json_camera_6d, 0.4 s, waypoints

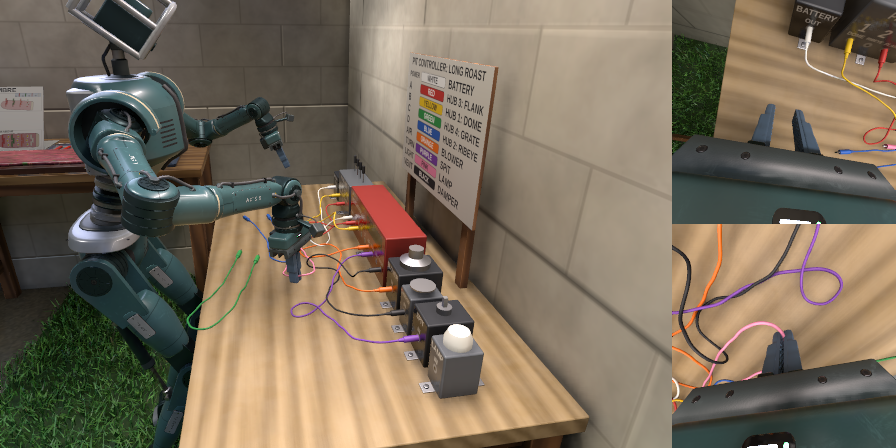R -95 122 1062, 8 93 36, -41 37 -83, 3. L -177 -216 1616, 40 81 42, 17 39 -91, 26. Base. Camera 579, 1 -92 -40
{"right": {"position": [-0.095, 0.122, 1.062], "rotation": [0.908, 0.081, -0.412, -0.411, 0.365, -0.835], "gripper": 0.003}, "left": {"position": [-0.177, -0.216, 1.616], "rotation": [0.902, -0.431, -0.019, 0.167, 0.389, -0.906], "gripper": 0.026}, "base": [0.000, 0.000, 0.000]}

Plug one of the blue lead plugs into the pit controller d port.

{"right": {"position": [-0.105, 0.184, 0.921], "rotation": [0.717, 0.188, -0.671, -0.694, 0.281, -0.663], "gripper": 0.000}, "left": {"position": [-0.177, -0.216, 1.616], "rotation": [0.902, -0.431, -0.019, 0.167, 0.389, -0.906], "gripper": 0.026}, "base": [0.000, 0.000, 0.000]}
